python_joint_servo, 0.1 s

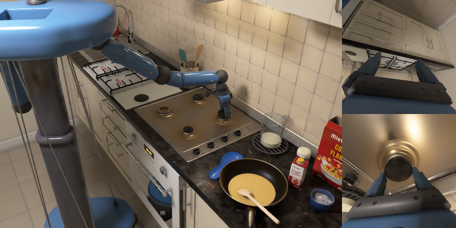R joints 81 46 42 0 -78 0, 185 -851 53, 3 -18 -98, 99 17 0, 71. L joints 20 2 132 36 -110 -48, 464 224 198, 45 -42 -79, 73 68 5, 94. Torso joints 789. Base. Camera -1376 -499 1066, 84 -2 -55, -4 -100 -2
right.servo_j([1.408, 0.812, 0.726, 0.002, -1.358, -0.004])
right.gripper.move(0.071)
left.servo_j([0.347, 0.027, 2.308, 0.627, -1.923, -0.843])
left.gripper.move(0.094)
torso.move(0.789)
base.move(0.000, 0.000, 0.000)

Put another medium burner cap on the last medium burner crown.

right.servo_j([1.406, 0.820, 0.696, 0.002, -1.338, -0.003])
right.gripper.move(0.061)
